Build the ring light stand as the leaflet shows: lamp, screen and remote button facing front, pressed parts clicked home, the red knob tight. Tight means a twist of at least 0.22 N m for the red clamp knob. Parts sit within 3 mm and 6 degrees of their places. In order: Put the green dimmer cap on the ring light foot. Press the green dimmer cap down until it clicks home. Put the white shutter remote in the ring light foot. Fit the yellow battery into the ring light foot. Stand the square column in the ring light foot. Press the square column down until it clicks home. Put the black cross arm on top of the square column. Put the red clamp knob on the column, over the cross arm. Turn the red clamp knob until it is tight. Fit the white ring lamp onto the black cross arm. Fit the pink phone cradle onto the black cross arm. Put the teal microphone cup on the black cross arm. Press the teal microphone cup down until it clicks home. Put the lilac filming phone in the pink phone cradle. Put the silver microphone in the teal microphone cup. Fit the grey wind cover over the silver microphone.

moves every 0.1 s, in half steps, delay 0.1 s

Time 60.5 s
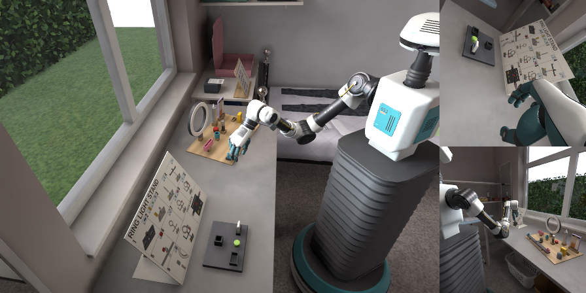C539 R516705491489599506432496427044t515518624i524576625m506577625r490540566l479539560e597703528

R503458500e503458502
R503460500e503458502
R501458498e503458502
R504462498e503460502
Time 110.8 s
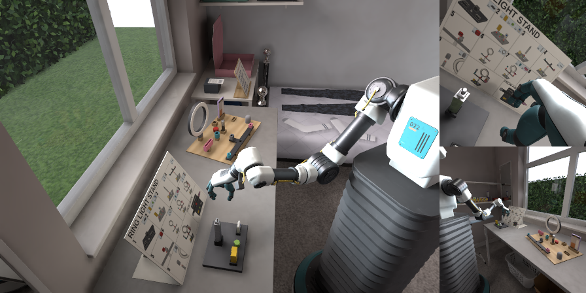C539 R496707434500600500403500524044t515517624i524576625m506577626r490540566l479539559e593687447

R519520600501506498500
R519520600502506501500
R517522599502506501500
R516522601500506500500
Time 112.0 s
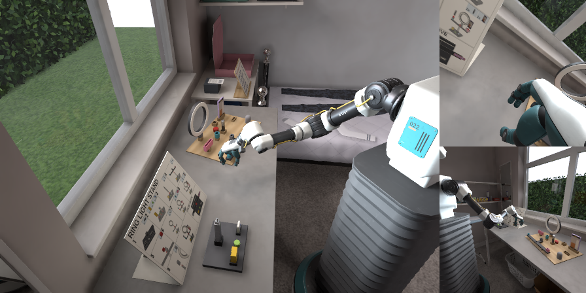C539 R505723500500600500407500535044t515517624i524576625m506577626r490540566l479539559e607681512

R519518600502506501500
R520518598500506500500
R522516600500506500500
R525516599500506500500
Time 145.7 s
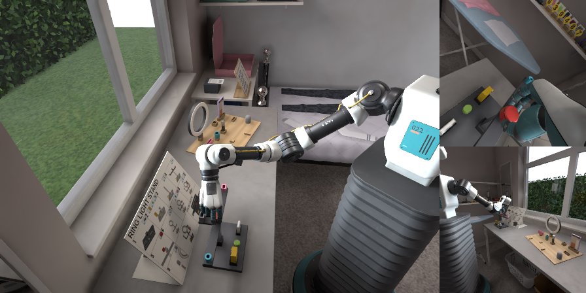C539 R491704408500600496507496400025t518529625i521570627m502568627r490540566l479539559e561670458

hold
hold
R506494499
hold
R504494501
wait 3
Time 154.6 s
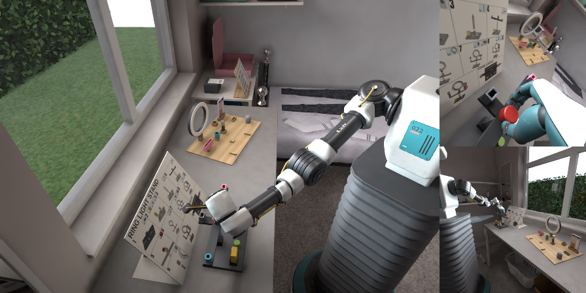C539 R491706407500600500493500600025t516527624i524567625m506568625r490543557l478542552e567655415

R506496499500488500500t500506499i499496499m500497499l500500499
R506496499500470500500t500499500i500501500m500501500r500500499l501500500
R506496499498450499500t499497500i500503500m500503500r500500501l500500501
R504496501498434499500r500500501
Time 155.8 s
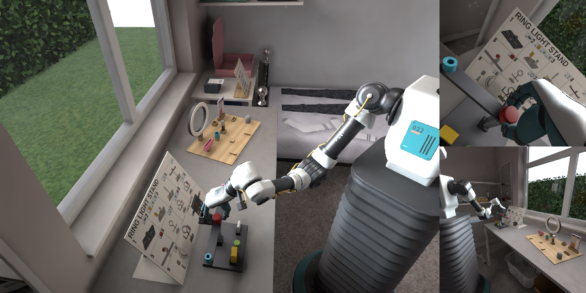C539 R491706407500600500401500484032t516523624i524571625m506571625r490541560l478540554e581688446

R503496500500394500500r500500502l500500501
R503496500498392499500l500500501
R503496500498394499500t499499500m500501500r500500502l501499502
R502496501498396499500r500500502l501500502
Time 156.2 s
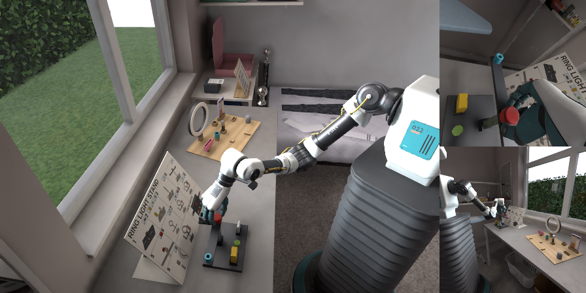C539 R491706407500600501434501425032t516523624i524571625m506571625r490541561l478540555e575684458

R502496501498398499500r500500502
R503494500498406499500r500500502l500500502
R501494498498414499500
R503494500498430499500
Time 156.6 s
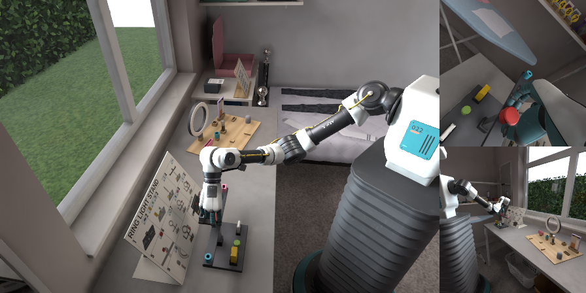C539 R491706407500600500501500400034t515522624i524571625m506572625r490541564l478540558e564673457

R506494499500460500500r500499501
hold
R504496501500498500500
hold
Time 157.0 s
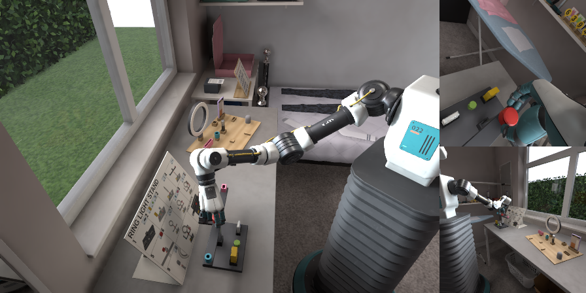C539 R491706407500600500526500403034t515522624i524571625m506572625r490540565l478539558e558664450

hold
R503496500t500503500i500498500m500498500r500500501l501500501
Rt501515497i499493499m500493498r500500499l501500500
Rt503532490i498485496m499485495r500500497l501500498
Rt505546478i497478492m499479491
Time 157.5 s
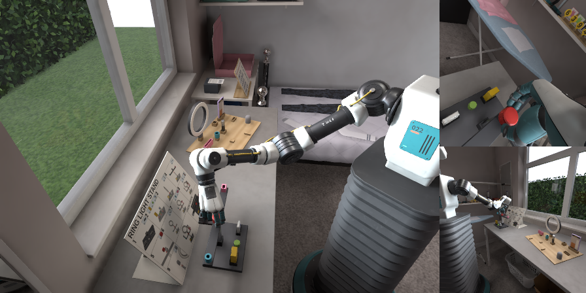C539 R491706407500600500526500403027t516525624i524567625m506568624r490540565l479539559e558664450

Rt504541481i498482493m499482492r500500497l500500497
Rt503537484i498482494m500482493r500500497
R505494496500510500500t503534486i498483495m500484494l500500498
R504496498502540501500t502529489i498487496m500487495r500500497l501501498
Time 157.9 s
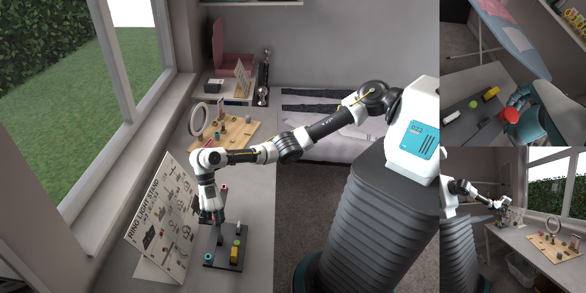C539 R491706408501600500526500403024t516527624i524566624m505567624r490540562l479540556e558664450

R504496498500568500500t501522493i498491498m500491497l501501498
R506496499499582502500t501514497i498495499m500495499r500501497l500501498
R504496498500592500500t501510497i499497499m500496499l500500498
R504496498500600500500t502506499i499498500m500497500l500501498
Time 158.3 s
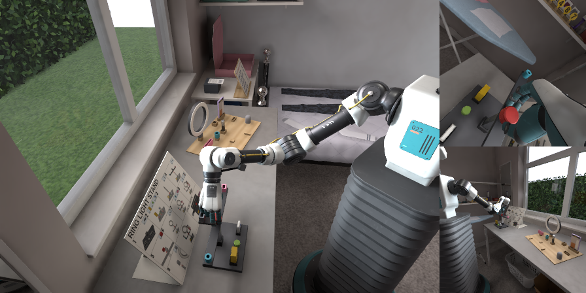C539 R491706407500600500483500401026t514526624i524566625m506568625r490540559l479541553e565674459

R504496498500606500500t502504499i499499500m500498499r499501499l500501499
R504496498502610501500t502507499i499497500m500496499r499502500
R504498498502612501500t502513497i499494499m500493498l500500501
R503496500502612501500t503517496i499492498m500491497r500501500
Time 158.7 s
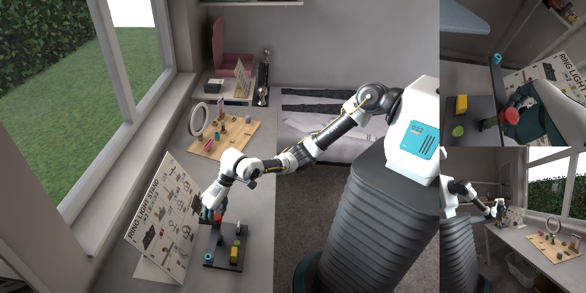C539 R491706407501600500419500441028t515525624i523567625m506569625r490542557l478542551e576685456

R503496500503612500500r500501499l500500499
R503496500503612500500t503514496i499494498m500492497
R506496499503614500500t502512497m500493498
R506496499503612500500t502511497i499495498m500494498r500500499
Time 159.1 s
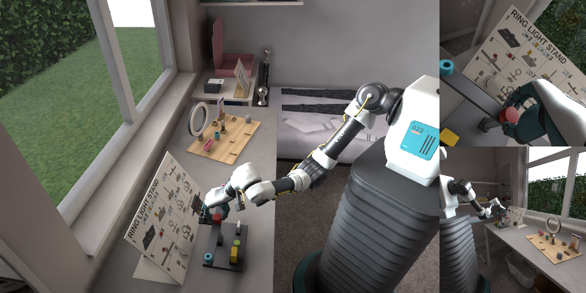C539 R491706407500600499405501530026t515526624i524567625m506568625r490543556l478542551e581684433

R506496499503608500500t501512497i499493498m500493498
R506496499501600498500t502515496m500492497
R506496499501584498500t502518495i499491498m500490497
R506496499501568498500
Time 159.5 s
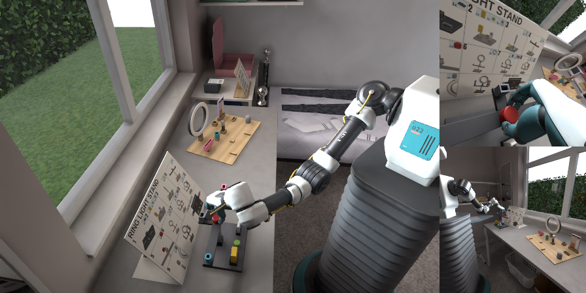C539 R491706407500600499446500584026t516526624i524567625m506568625r490543556l478542551e576674422

R506494499501560498500t502518495
R506494499501552498500
R506496499500532500500t502516496
hold
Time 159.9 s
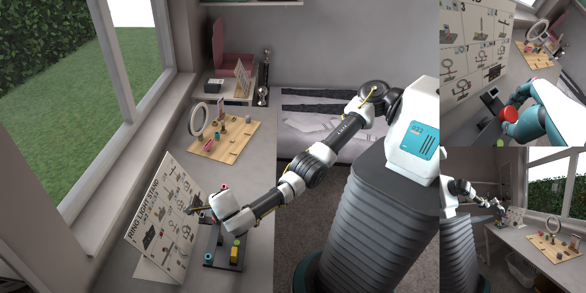C539 R491706407500600500492500600026t516527624i524567625m507569625r490543556l478542551e567655415

Rt501514496i498492498m499491497
Rt501513497m499492497
R506496499498496499500t500509498i499495499m500495498
R506496499498482499500t500503500i500498500m500498500
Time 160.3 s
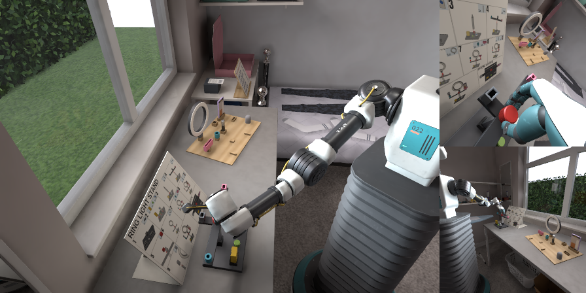C539 R491706407500600500493500600026t516527624i524567625m506568625r490543556l478542551e567655415

R506496499500464500500t500499500i500501500m501501500
R506496499500446500500t500497500i500503500m500503500
R504498501500432500500
R503498500500420500500m500502500
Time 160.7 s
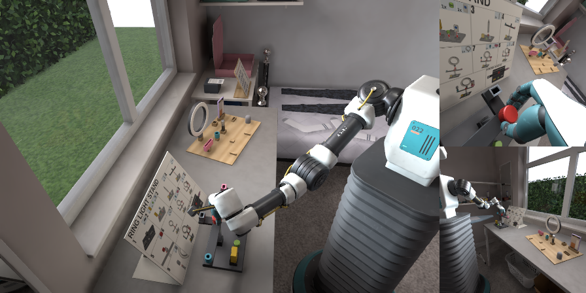C539 R491706407500600500470500595030t517525625i524570626m507570625r490543556l478542551e571665418

R502496501500408500500m501500500
R502496501500398500500
R503496502500394500500m500499500
R504496501499392502500t499499500r500498504l500499504
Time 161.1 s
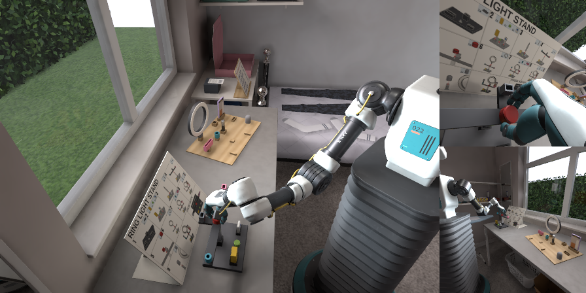C539 R491706407501600500417501556033t517523624i524571626m507572625r490543556l478542551e580681429

R503496500499392502500
R503496500500394500500r500499504l500499503
R503496500500394500500r500500502l500500502
R503496500498392499500t499500500r500500502
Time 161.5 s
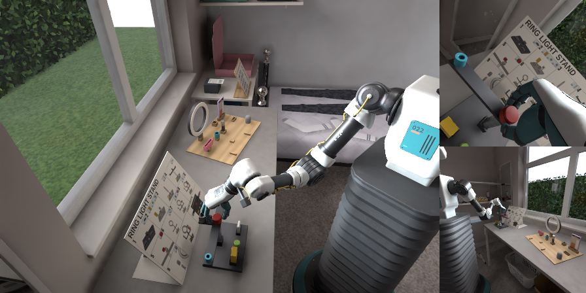C539 R491706407501600501402501480033t516523624i524571626m507571625r490541560l478540554e581688447

R503496500498392499500r500499503l501500502
R503494500498396499500r500499503
R503496500498398499500r500499503l500500502
R502494501497410500500r500500502l500500502
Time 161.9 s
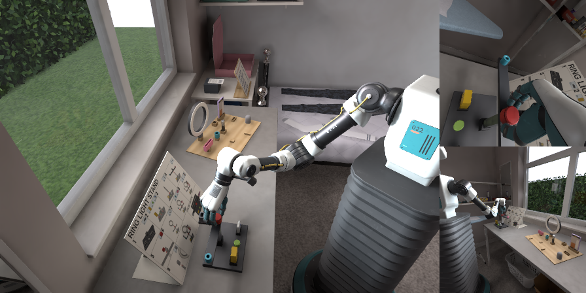C539 R492706407500600501446501416033t515523624i524571626m507571625r490540563l478540556e571681460

R502494501497448500500r500500502
R503494500498484499500
Rl501499501
hold
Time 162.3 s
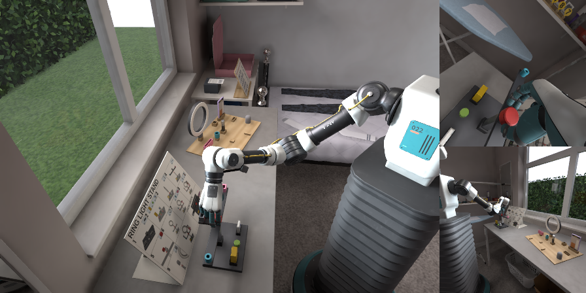C539 R491706407500600500485500401034t515522625i524571626m507571625r490540566l478540558e565674459

hold
hold
R500498500
hold
hold
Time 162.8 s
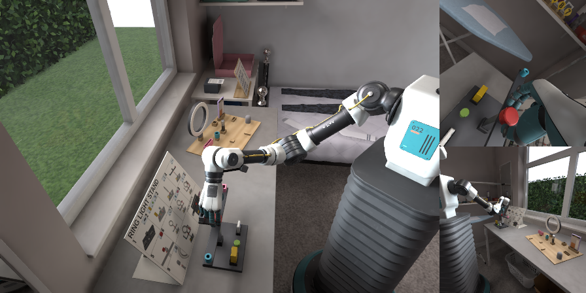C539 R491706407500600500485500401034t515522625i524571626m507571625r490540566l479539559e565674459

Rt500503500i500497500m500498500l500500501
Rt500508498i499496499m500496499l500499500
Rt502524493i498488497m499489496r500501498l500500498
Rt504539484i497481494m499482493r500500497
Rt505542481i498480493m499481492l501501497
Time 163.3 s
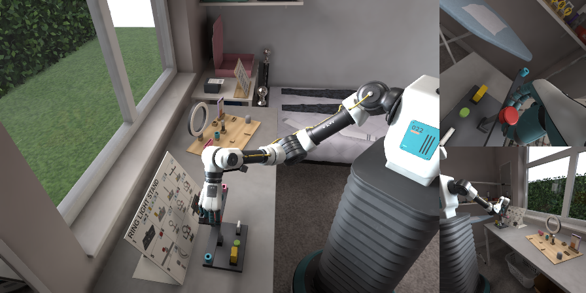C539 R491706407500600500484500401027t515526624i523567625m506568624r490540565l479539558e565674459

R504496498500530500500i498479493r500500497
R504496498500572500500t505539483i498481494r500500497l501501498
R504496498502596501500t503533487i497485495m499486495l500500498
R504496498502606501500t503526491i497488496m500489496r500500497l500500498
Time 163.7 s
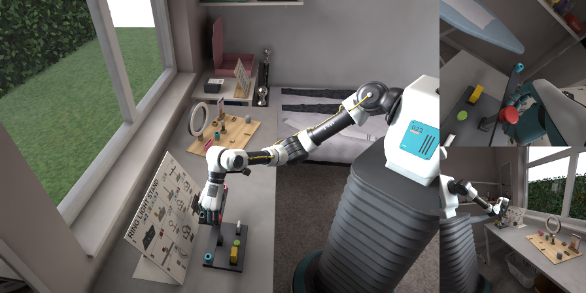C539 R491706408501600500453500412024t515527624i525566625m506567624r490540561l479540555e571681461

R502496497500608500500t502518495i498492498m500493498l500500498
R501496498500612500500t502511498i499495499m501496499r500501497l500501498
R503496500502612501500t501508498i499497499m500498499r500501497l500501498
R503496500502614501500t501506499i499498500m500499500l500501498
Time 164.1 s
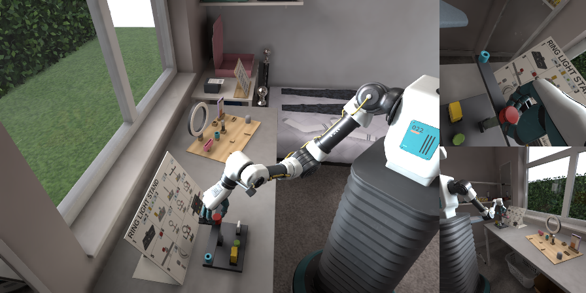C539 R491706407501600499404501473027t515525624i524567625m506568625r490541558l479541553e581687446

R503496500503614500500t501507498i499497499m500498499r500501499
R503496500503614500500t502513497i499493498m500494498r499502500
R503496500503612500500t503521494i498489497m500490497l500500501
R504496501502608501500t504529490i498486496m499487495
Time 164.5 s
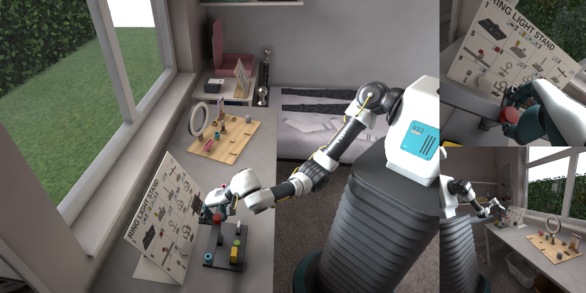C539 R491706407501600499410501543027t515525624i524568625m506568625r490542557l478541551e581683432

R504496501502598501500t504530489i498485496m499486495l501500500
R506494499503580500500t504529490m499487495r500500499l500500499
R504496501501564498500t503527491i498486496m500488496
R503496500500556500500t502524492i498487496m500489496
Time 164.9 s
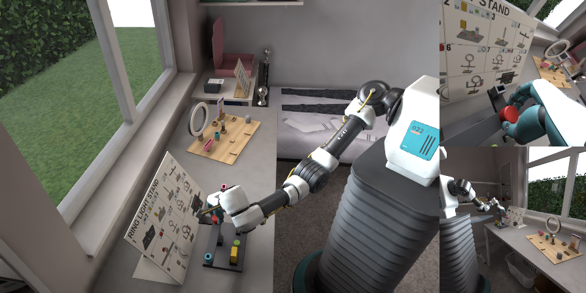C539 R491706407500600500461500592025t515527624i524567625m506567624r490543557l478541552e573669420

R504494501500550500500t502521494i498489497m500491497r500501499
R504496501500528500500t501516496i498491498m500493498
Rt501513496i499493498m500494498
Rt501511497i499494498m500495498
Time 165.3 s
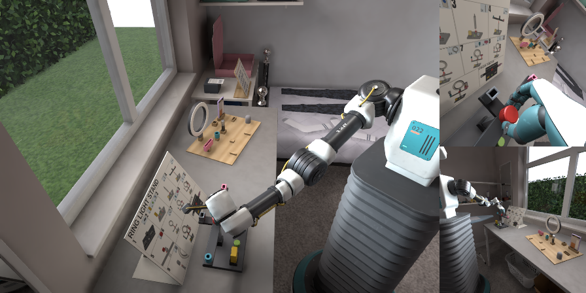C539 R491706407501600500493500600026t515527624i524568625m506568625r490543556l478541551e566654415

Ri499493498
Rt501515496i498491498m500493498
Rt501519494i498489497m500491497
R504496501500490500500t500509498i499495499m500496499
R504496501500474500500t500499500i500501500m500501500
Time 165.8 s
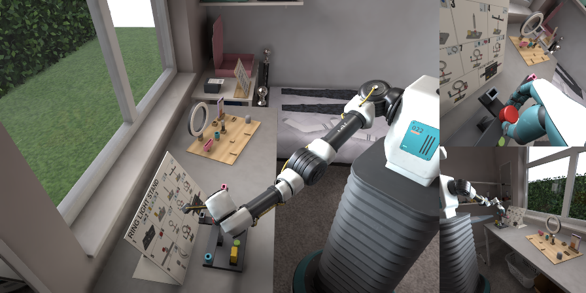C539 R491706407501600500493500600026t515526624i524568625m506568625r490543556l478541551e566654415

R506496499499454502500t500497500i500503500m500503500
R504496501499436502500
R504496501500424500500m500501500
R503496500500412500500
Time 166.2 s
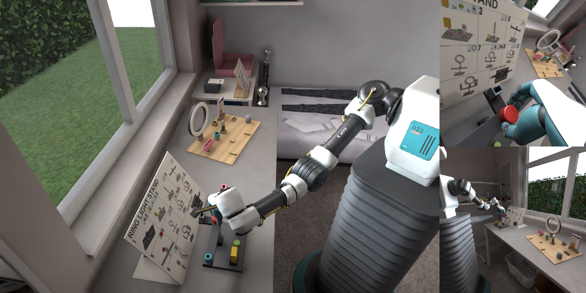C539 R491706407500600499462501592031t516524624i524571625m506570625r490543556l478541551e573668420

R503498500500402500500r500498504l501499503
R502498501499396502500t500499500l501499504
R503496500499394502500
R503494500499394502500r500500502
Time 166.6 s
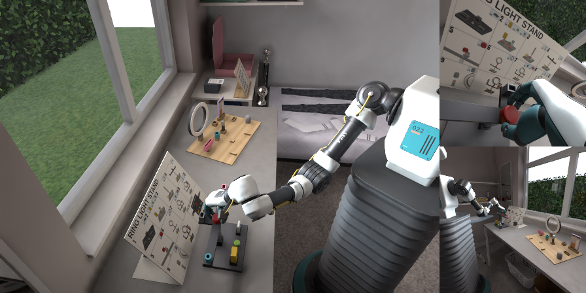C539 R491706407501600500411501546032t516523624i524571625m506570625r490542559l478540553e581683432

R503494500500394500500t499499500m500501500r500500502l500499502
R503496500500394500500l500499502
R503496500499394502500r500500502
R503496500497392500500r500499503l501500502
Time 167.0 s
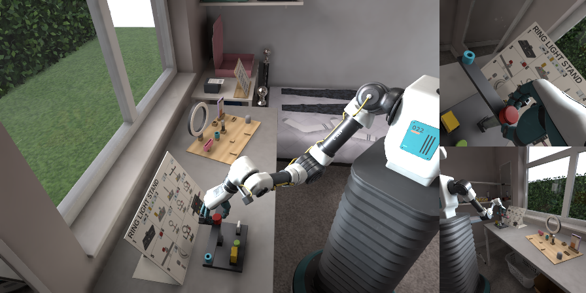C539 R491706407501600501405501469033t515522624i524571625m506571625r490541561l478539556e580687449

R503496500498392499500m501500500r500499503
R503494500498396499500r500499503l501500502
R503494500498400499500
R501494498498434499500l500500501
